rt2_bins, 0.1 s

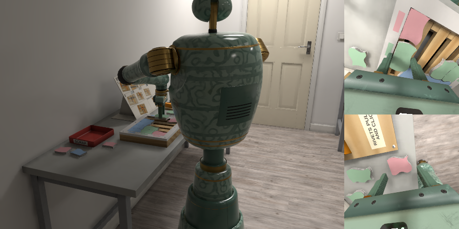R 533 -211 58, 0 -2 -100, -72 -69 1, 80. L 467 46 75, 0 1 -100, -78 62 0, 50. Base. Camera -1161 800 708, 84 -42 -33, -45 -89 -1

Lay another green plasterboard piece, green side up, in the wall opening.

0 128 129 123 128 128 128 58 128 128 126 128 128 128 163 128 128 128
